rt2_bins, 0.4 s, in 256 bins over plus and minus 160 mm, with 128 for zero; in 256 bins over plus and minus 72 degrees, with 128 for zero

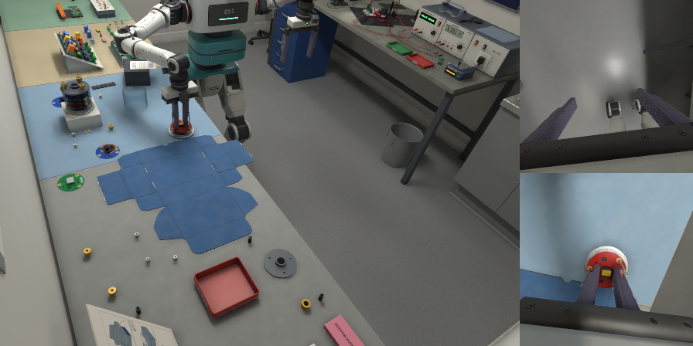R 515 -388 43, 0 0 -100, -9 100 0, 27. L 490 155 235, 0 0 -100, 0 -100 0, 128. Base. Camera 1681 -834 948, -59 44 -68, 51 85 11

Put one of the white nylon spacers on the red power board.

0 128 128 134 128 128 128 192 128 128 128 128 128 128 0 128 128 128
